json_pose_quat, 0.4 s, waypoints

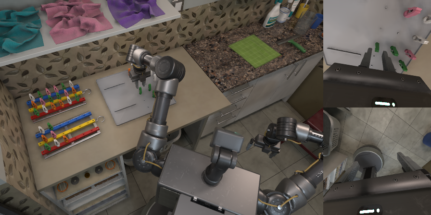R 387 -244 882, 0 0 -100, 0 -100 0, 110. L 520 485 941, 0 0 -100, 74 -68 0, 30. Base. Camera -297 114 1977, 56 16 -81, 34 -94 6
{"right": {"position": [0.387, -0.244, 0.882], "rotation": [0.000, -1.000, 0.000, 0.000], "gripper": 0.110}, "left": {"position": [0.520, 0.485, 0.941], "rotation": [0.000, -0.916, -0.401, 0.000], "gripper": 0.030}, "base": [0.000, 0.000, 0.000]}

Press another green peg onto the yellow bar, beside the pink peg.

{"left": {"position": [0.520, 0.486, 0.893]}}
